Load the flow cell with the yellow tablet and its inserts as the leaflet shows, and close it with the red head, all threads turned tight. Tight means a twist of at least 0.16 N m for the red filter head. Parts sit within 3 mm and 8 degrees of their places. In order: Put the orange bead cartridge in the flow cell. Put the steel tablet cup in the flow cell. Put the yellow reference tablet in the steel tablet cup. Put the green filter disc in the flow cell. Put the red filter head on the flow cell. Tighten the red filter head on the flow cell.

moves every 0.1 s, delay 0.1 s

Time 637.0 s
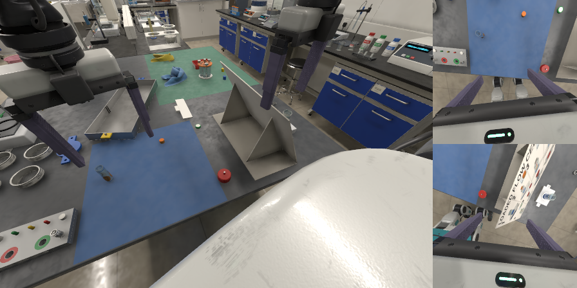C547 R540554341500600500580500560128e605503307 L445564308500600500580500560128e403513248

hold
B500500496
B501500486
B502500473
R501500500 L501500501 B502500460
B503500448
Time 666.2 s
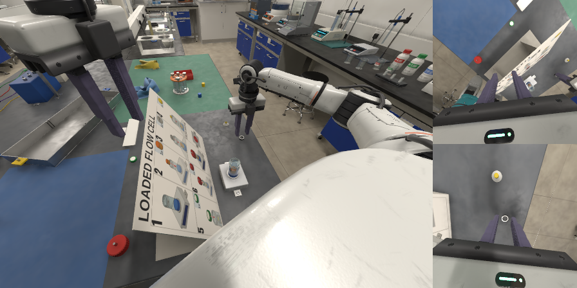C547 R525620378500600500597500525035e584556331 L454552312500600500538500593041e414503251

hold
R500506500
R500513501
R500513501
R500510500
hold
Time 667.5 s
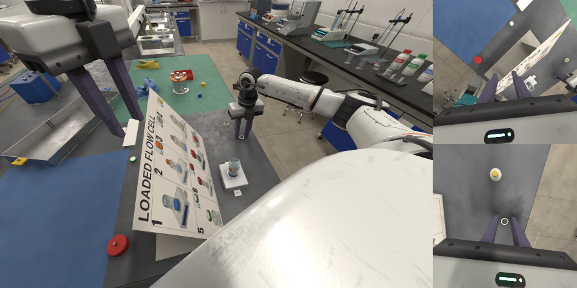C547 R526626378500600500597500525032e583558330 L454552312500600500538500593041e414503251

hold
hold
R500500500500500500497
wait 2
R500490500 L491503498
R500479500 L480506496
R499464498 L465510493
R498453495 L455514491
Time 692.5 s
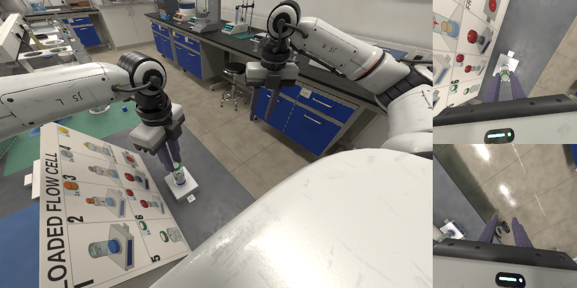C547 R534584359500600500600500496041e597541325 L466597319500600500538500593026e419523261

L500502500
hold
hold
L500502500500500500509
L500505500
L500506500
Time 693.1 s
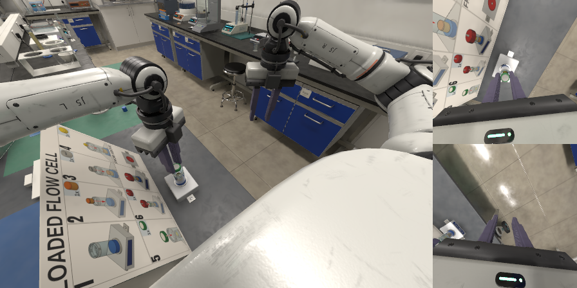C547 R534585359500600500600500496041e597541325 L466599319500600500538500593026e419525261

L500505500
L500504500
L500503500
L500502500
hold
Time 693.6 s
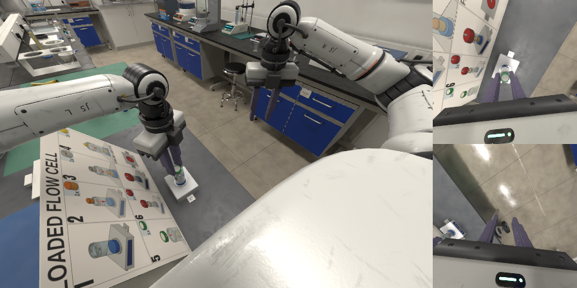C547 R534585359500600500600500496041e597541325 L466601319500600500538500593026e419526261

hold
hold
L500501500500505500500
L501501501500511500500
L501500501500512500500
L500500500500511500500
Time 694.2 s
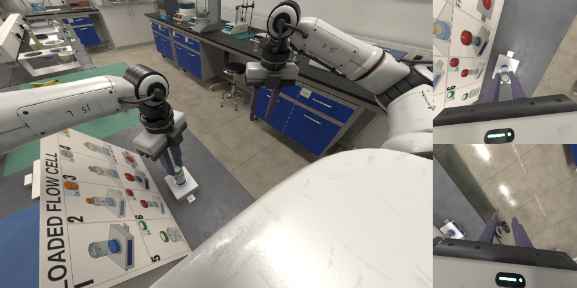C547 R534584359500600500600500496041e597541325 L466602319500600500545500589026e419526262

L500500500500507500500
hold
L500500500
hold
L500500500501500500515
hold
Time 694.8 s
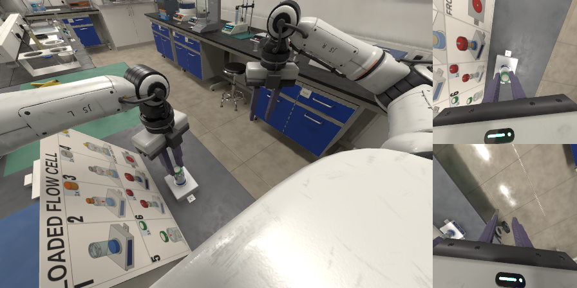C547 R534585359500600500600500496041e597541325 L466602319500600500555500584026e419527262

hold
hold
hold
hold
hold
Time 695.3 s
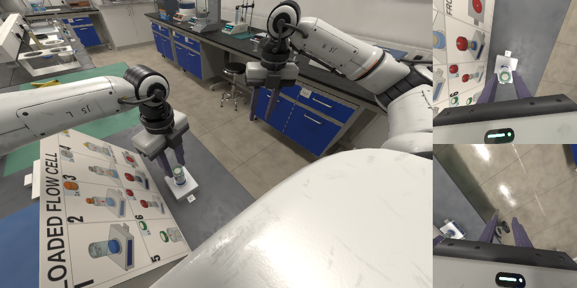C547 R534585359500600500600500496041e597541325 L466602319500600501555499584041e418527261

hold
L499491500499491500521
L498479498499483500500
L496465494500480500500
L491456489500480500500
L487452484500480500500
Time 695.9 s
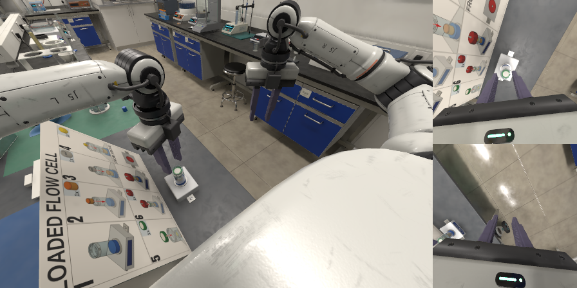C547 R534585359500600500600500496041e597541325 L465593318500600500536500593043e418522260

L484454479500480500500
L480458474500480500500
L476463469499480500500
L473468465499480500500
L472471463499480500500e475480465
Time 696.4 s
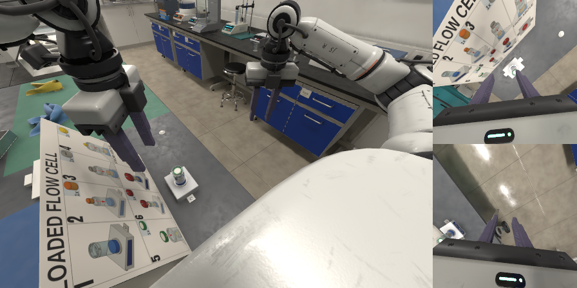C547 R534585359500600500600500496041e597541325 L455569306500600501498499600062e407508248

L472474462499480500500
L471477461499480500500
L470481459499481500500
L470486457499481500500
L470496455499480500500
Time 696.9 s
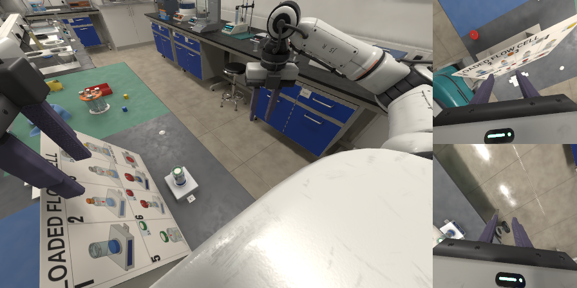C547 R534585359500600500600500496041e597541325 L440555284500600502461499592062e393500226

L471507455499480499500e480506451
L474519457498480499500
L478528460498480500500
L482537465499480500500
L486542469499480500500
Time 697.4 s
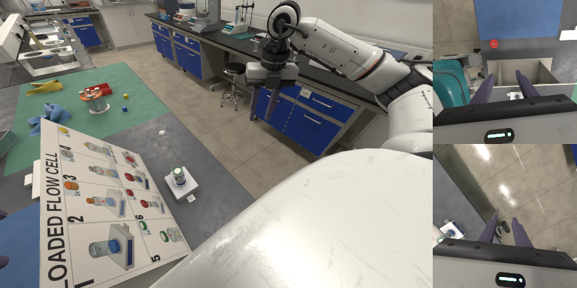C547 R534585359500600500600500496041e597541325 L425561261500600501429499570062e382505200

L488545472499480500500
L490546474499481500500e495522472
L491547476500481500500e497522472
L492548478500480500500e498523474
L493550480500480500500
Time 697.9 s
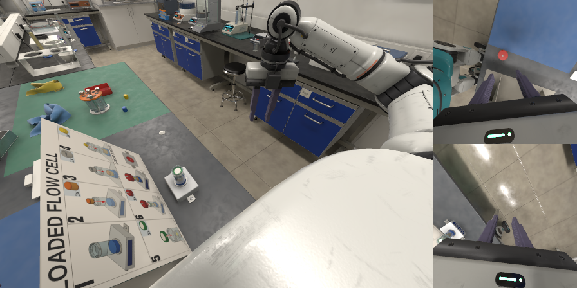C547 R534585359500600500600500496041e597541325 L419586245500600500408500538062e377519182

L493549482500481500500
L495545486500485500500
L497540492500489501500
L499529496500494501500
L499518499
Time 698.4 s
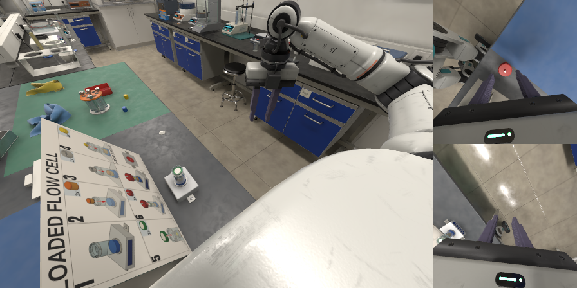C547 R534585359500600500600500496041e597541325 L416612237500600500400500507062e377531174

L499509500
hold
hold
hold
L500505500
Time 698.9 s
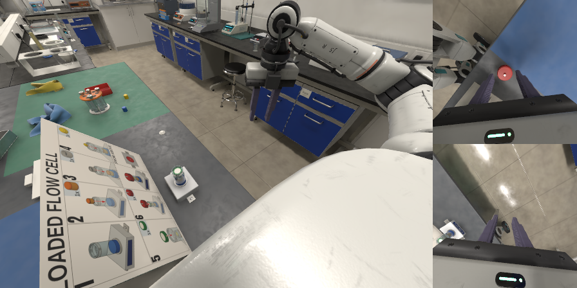C547 R534585359500600500600500496041e597541325 L415617236500600500400500506062e377533174

L500512500
L500516500
L501517500e499503507
L501514500e499502506
L500508501e499501502
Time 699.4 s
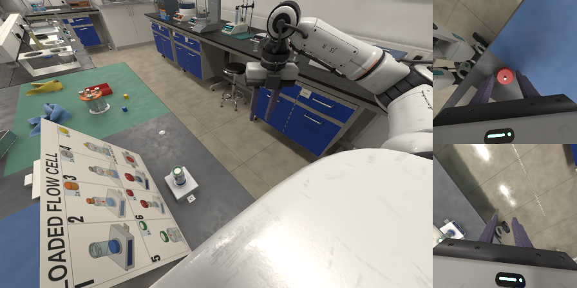C547 R534585359500600500600500496041e597541325 L416624236500600500400500506062e376534176

L500504500
hold
hold
L500499500500500500478
hold
hold
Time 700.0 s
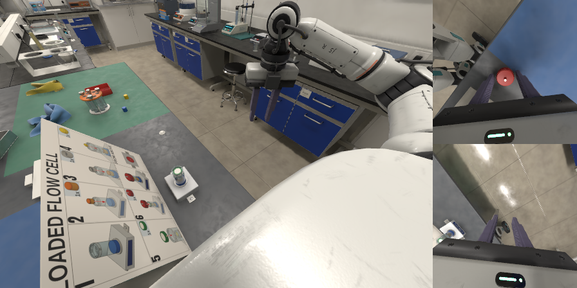C547 R534585359500600500600500496041e597541325 L416626236500600500400500506062e376535177

hold
hold
hold
L500491500
L500479501500500500490
L500465503500499500500
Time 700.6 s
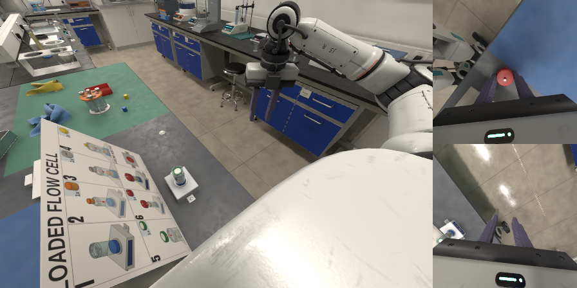C547 R534585359500600500600500496041e597541325 L416624236500600500400500506047e376534176

L502454505500497500500
L503449508499491500500
L503448511499484499500e501476509
L504448514499480499500
L505448515500479500500
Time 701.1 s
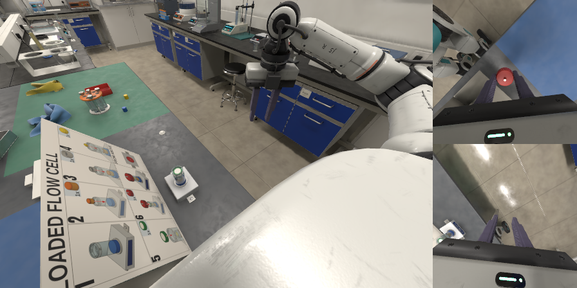C547 R534585359500600500600500496041e597541325 L416600240500600501400500492047e377525176

L505448517500479500500
L506449519499479500500
L508451522499480500500e507468525
L510453525500480500500e510467526
L514457529500479500500e513467531
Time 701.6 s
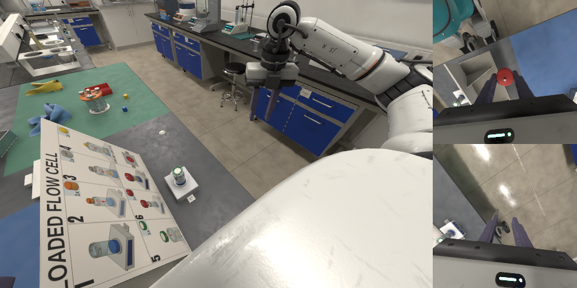C547 R534585359500600500600500496041e597541325 L420571250500600500411500455047e379510187

L518462533500479500500
L523472538500480500500
L528481541501480500500
L531493542501480500500
L532502542501480499500
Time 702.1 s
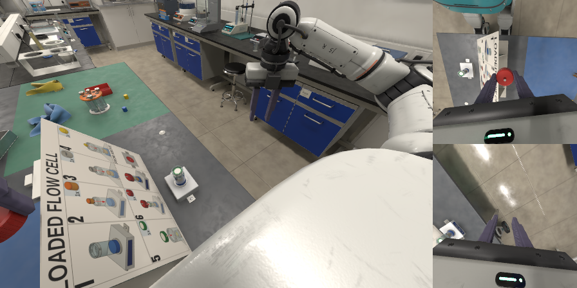C547 R534585359500600500600500496041e597541325 L431553269500600499436499423047e389494208

L532509542501480499500e528488541
L532514542501480500500
L531520541501480500500
L529525539501480500500
L526529537501480500500
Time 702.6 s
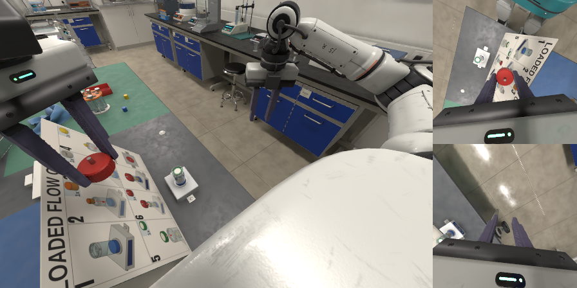C547 R534585359500600500600500496041e597541325 L449558292500600499470499405047e405489232

L524534535502480500500
L522538533502480500500
L520541530501480500500
L517544527501480499500
L515544524501480499500
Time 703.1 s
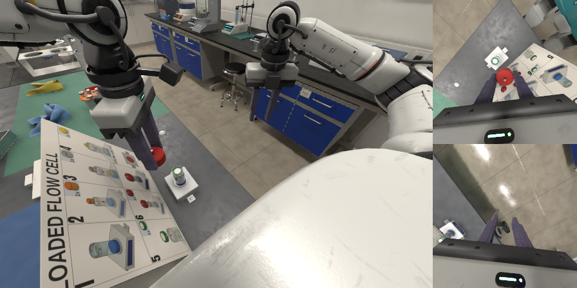C547 R534585359500600500600500496041e597541325 L462577311499600499508499400047e420496250

L511540517501480500500
L506535511501481500500
L502526506501486500500
L500516502501493500500
L500508500
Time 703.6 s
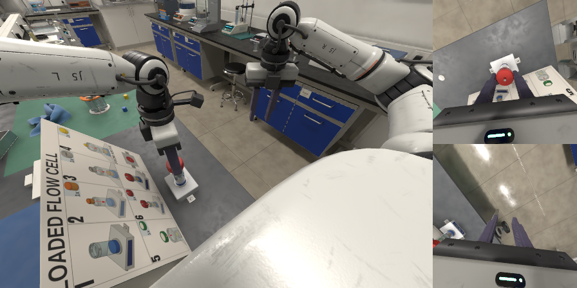C547 R534585359500600500600500496041e597541325 L467597319500600500542500409047e428506259

hold
hold
hold
L499502499
L500504499
L500505500
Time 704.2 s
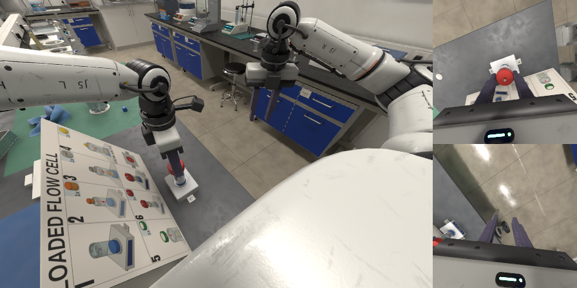C547 R534585359500600500600500496041e597541325 L467600319500600500544500410047e428507260

L500504501
L500503500
L500503500
hold
hold
L501502500
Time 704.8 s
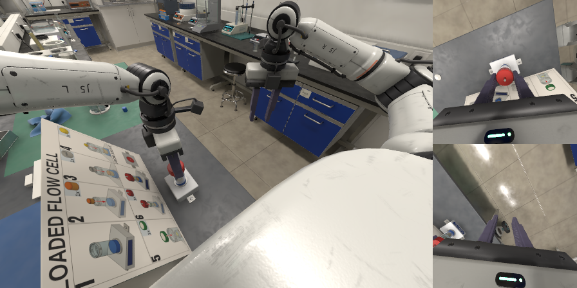C547 R534585359500600500600500496041e597541325 L467601319500600500544500410047e428508260

L501500500
hold
L500501500
L500502500
L500502500
hold
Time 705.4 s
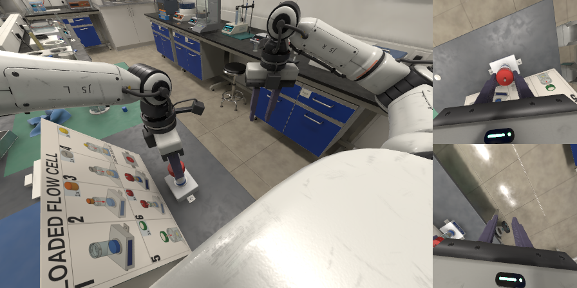C547 R534585359500600500600500496041e597541325 L467601319500600500543500410047e428508260

hold
L500501500500521500500
L500501500500543500500
L500501500500550500500
L499501500500551500500
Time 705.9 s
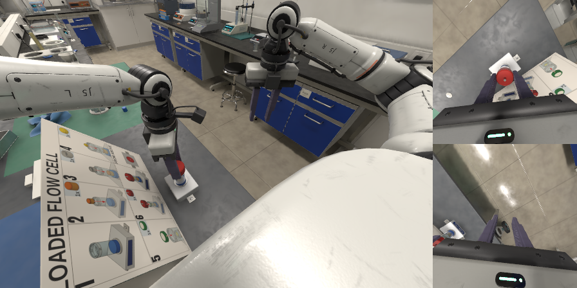C547 R534585359500600500600500496041e597541325 L468602319500600500503500400047e427510261

L499501501500551500500
L499501501500551500500
L500501501500551500500
L500501501500550500500
L500501501500550500500
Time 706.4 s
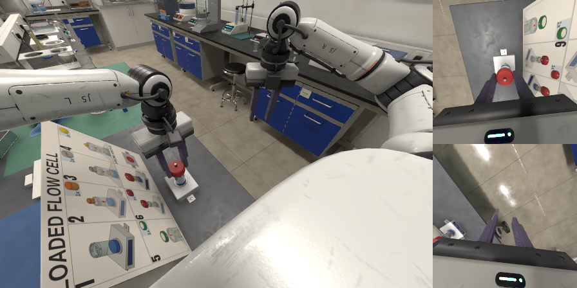C547 R534585359500600500600500496041e597541325 L467602319500600500419500441047e423515261

L500501501500551500500
L500501501500551500500
L500501501500551500500
L500501501500551500500
L500501501500551500500e499504500
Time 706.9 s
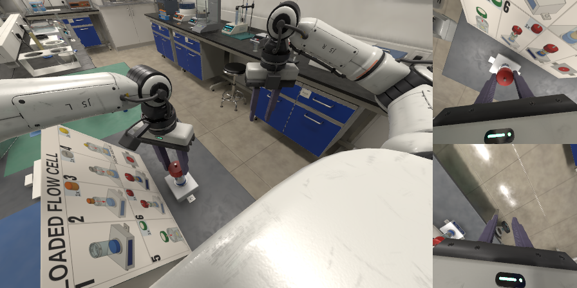C547 R534585359500600500600500496041e597541325 L467602319500600500406500534047e421520261

L500500501500551500500
L500500501500551500500
L501500501500551500500
L501500501500551500500
L501500501500550500500
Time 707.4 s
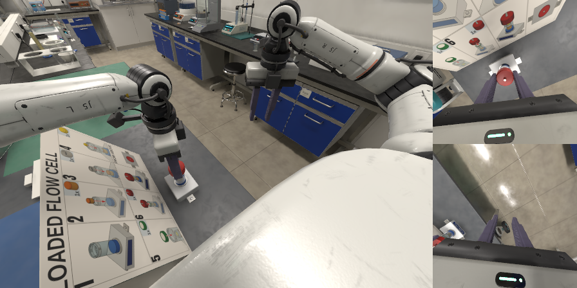C547 R534584359500600500600500496041e597541325 L467602319500600500476500597047e420523262

L501500501500550499500
L501500500500551499500
L501500500500551500500
L501500500500551500500
L501500500500551500500
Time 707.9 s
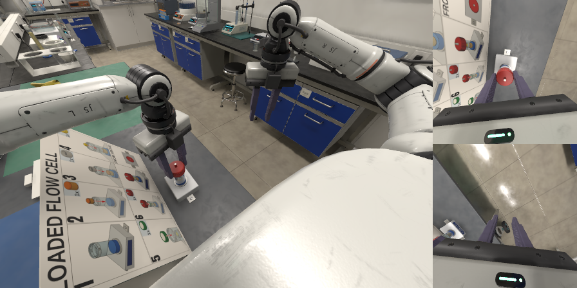C547 R534584359500600500600500496041e597541325 L467602319500600500566500575047e419526262

L500500500500551500500
L500500500500551500500
L500500500500551500500e500500500
L500500500500547500500
L500500500500529500500
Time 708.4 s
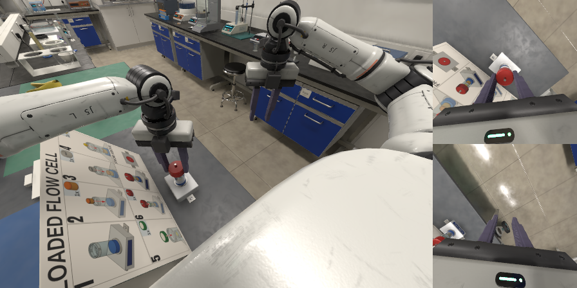C547 R534585359500600500600500496041e597541325 L467602319500600500599500488047e419528262

L500500500500510500500
hold
hold
L500500500500500500510
hold
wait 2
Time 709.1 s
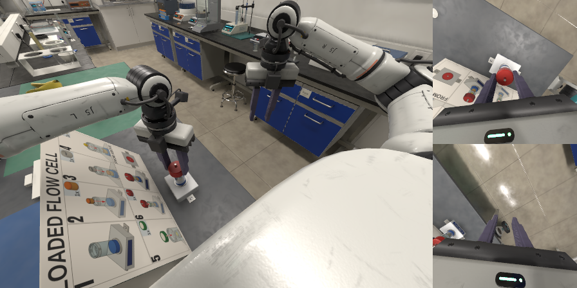C547 R534585359500600500600500496041e597541325 L467602319500600500596500471048e419528262

hold
hold
L500500500500488500500
L500500500500467500500
L500500500500454500500
L500500500500450500500
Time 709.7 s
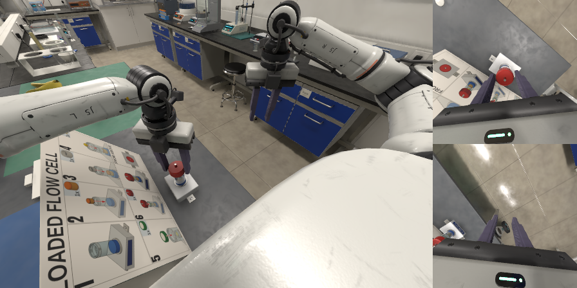C547 R534585359500600500600500496041e597541325 L467602319500600500600500494057e419528262

L500500500500448500500
L500500500500448500500
L500500500500449499500
L500500500500449499500
L499500499500449500500
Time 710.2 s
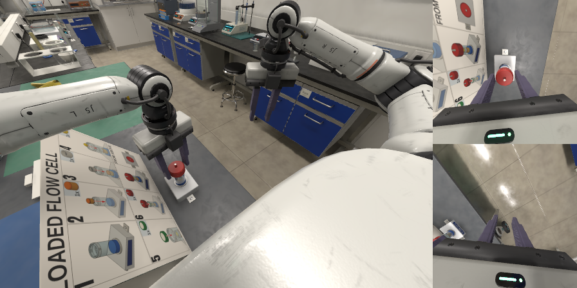C547 R534585359500600500600500496041e597541325 L467602319500600500561500580057e419526262

L500500500500449500500e503490500
L500500500500449500500
L500499500500448500500
L500499500500448500500
L500500500500449500500
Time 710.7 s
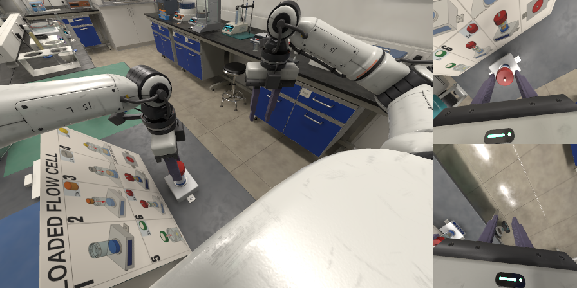C547 R534585359500600500600500496041e597541325 L467602319500600500467500594057e420522261

L500500500500449500500
L500500500500449500500
L500500500500449500500
L500500500500449500500
L500500500500449500500
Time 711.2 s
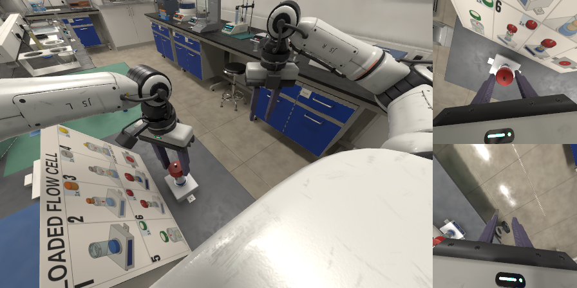C547 R534585359500600500600500496041e597541325 L467602319500600500403500525057e421519261

L500500500500449500500
L501500500500449500500
L500500500500449500500
L500500500500460500500
L500500500500481500500
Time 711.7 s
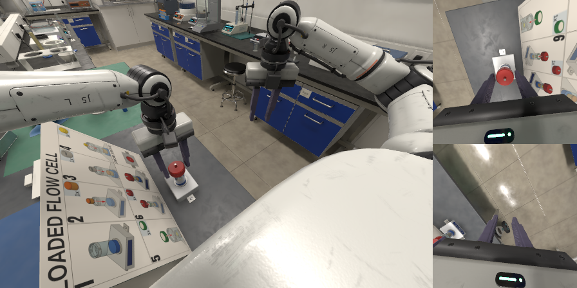C547 R534585359500600500600500496041e597541325 L467602319500600500426500433057e423516261

hold
hold
L500500500500501500483
hold
hold
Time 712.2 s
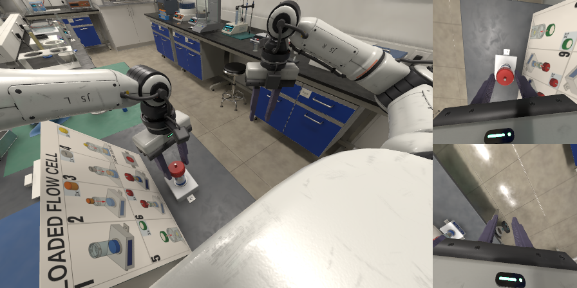C547 R534585359500600500600500496041e597541325 L467602319500600500438500422057e423515261

hold
hold
hold
L500500500500512500500
L500500500500533500500
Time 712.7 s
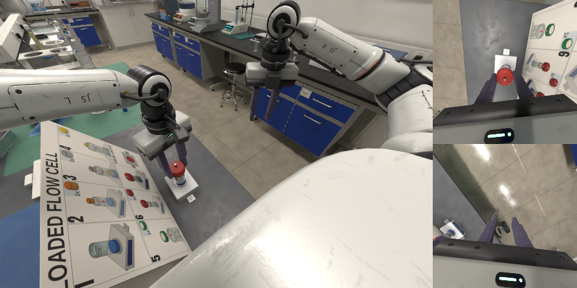C547 R534585359500600500600500496041e597541325 L467602319500600500437500422047e423515261

L500500500500548500490
L500500500500552500500
L500500500500553500500e498504500
L500500500500553500500
L500500500500553500500
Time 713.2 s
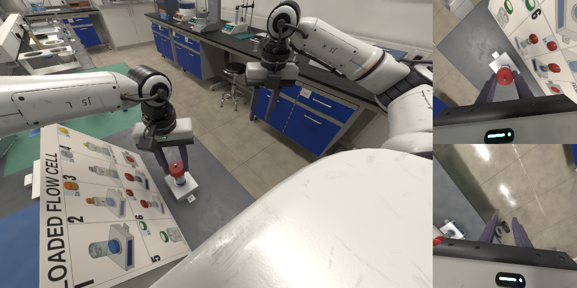C547 R534585359500600500600500496041e597541325 L467602319500600500400500495046e422518261

L500500500500553500500
L500500500500553500500
L500500500500553500500
L500500500500553500500
L500500500500552500500
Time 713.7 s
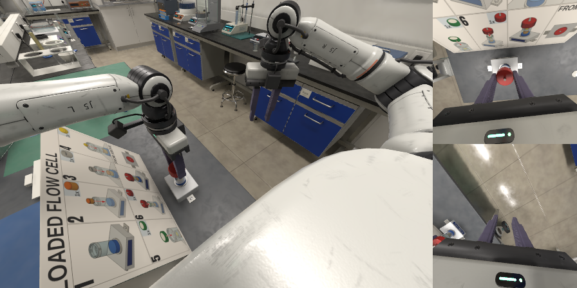C547 R534585359500600500600500496041e597541325 L467602319500600500443500582046e420522262

L500500500500552500500
L500500500500553500500
L500500500500553500500
L500500500500553500500
L500500500500553500500
